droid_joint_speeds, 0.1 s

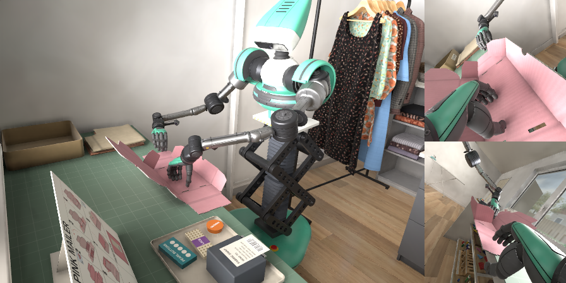R joints 26 33 -5 60 108 -81 -96, 517 -264 770, 20 57 -79, 26 75 61, 50, tips 15 14 125, 21 79 125, 4 79 125, -13 80 122, -27 82 109. L joints 74 24 -82 56 108 -58 -68, 580 59 777, 1 0 -100, -6 100 0, 50, tips 15 -15 124, 21 -79 125, 4 -79 125, -13 -80 122, -27 -82 109. Torso joints 239. Base. Camera 1115 1079 1440, -51 -77 -39, -84 54 3

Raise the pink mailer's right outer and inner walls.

[-0.12, -0.10, -0.04, 0.26, -0.07, 0.18, 0.12, 0.48, 0.000, 0.000, 0.000, 0.000, 0.000, 0.000, 0.000, 0.000, 0.000, 0.000, 0.000, 0.000, 0.000, 0.000, 0.000, 0.00, -0.01, 0.00, -0.01, 0.00, 0.00, 0.00, 0.47, 0.000, 0.000, 0.000, 0.000, 0.000, 0.000, 0.000, 0.000, 0.000, 0.000, 0.000, 0.000, 0.000, 0.000, 0.000, 0.000, 0.000, 0.000, 0.00]
